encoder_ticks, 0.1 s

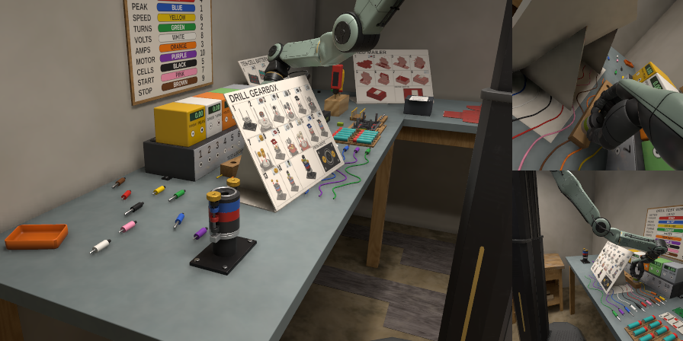R joints 11 34 48 32 -100 -119, 600 -1 77, 0 -1 -100, -31 95 -1, 28, tips 20 32 148, 32 79 149, 9 80 150, -13 49 70. Torso joints 819. Base. Camera -361 983 443, 68 -66 -34, -69 -72 1
2170,2431,2590,2410,915,699,28,20,32,148,32,79,149,9,80,150,-13,49,70,819,0,0,2048

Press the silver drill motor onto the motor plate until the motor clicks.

2153,2443,2567,2417,933,707,14,24,70,133,29,61,143,8,59,141,-13,50,68,819,0,0,2048
